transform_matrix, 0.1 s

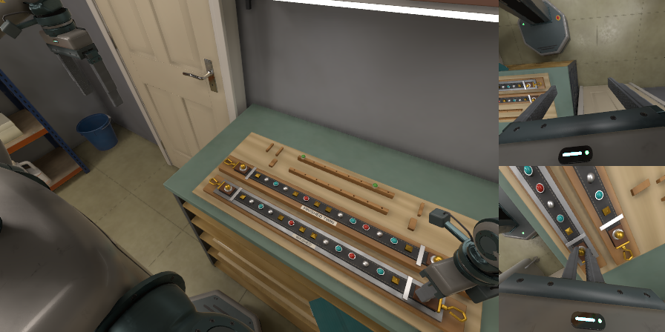R 416 -505 60, 0 0 -100, 71 -70 0, 17. L 401 397 334, 0 0 -100, 0 100 0, 128. Base. Camera 118 -285 666, 54 39 -74, 51 -86 -8
right matrix: 0.702 0.712 0.002 0.416 0.712 -0.702 0.003 -0.505 0.003 0.000 -1.000 0.060; gripper: 0.017
left matrix: -1.000 0.002 -0.003 0.401 0.002 1.000 -0.002 0.397 0.003 -0.002 -1.000 0.334; gripper: 0.128
base: 0.000 0.000 0.000

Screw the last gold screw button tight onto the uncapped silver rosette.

right matrix: 0.992 0.129 0.002 0.415 0.129 -0.992 0.001 -0.505 0.002 -0.001 -1.000 0.058; gripper: 0.000
left matrix: -1.000 0.002 -0.003 0.401 0.002 1.000 -0.004 0.397 0.003 -0.004 -1.000 0.334
